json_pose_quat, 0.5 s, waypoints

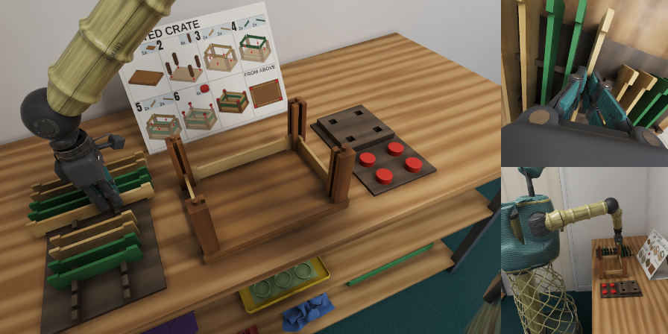R 779 184 845, 0 -1 -100, -97 26 0, 6. Base. Camera 213 162 1361, 60 -37 -71, -60 -79 -9
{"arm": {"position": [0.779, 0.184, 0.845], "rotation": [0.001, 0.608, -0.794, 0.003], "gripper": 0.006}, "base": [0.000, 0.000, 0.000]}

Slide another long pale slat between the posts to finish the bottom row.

{"arm": {"position": [0.772, 0.177, 0.996], "rotation": [0.000, 0.608, -0.794, 0.003], "gripper": 0.000}}
